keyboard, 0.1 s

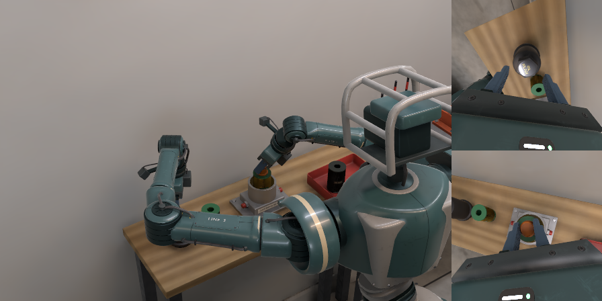R 70 1252 1559, -43 86 29, 55 0 83, 26. L -176 1262 1408, 0 100 1, 1 -1 100, 70. Base. Camera 1404, -2 61 80, 100 3 0

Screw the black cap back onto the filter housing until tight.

R> f1 z34 L> a1 f13 q1 x6
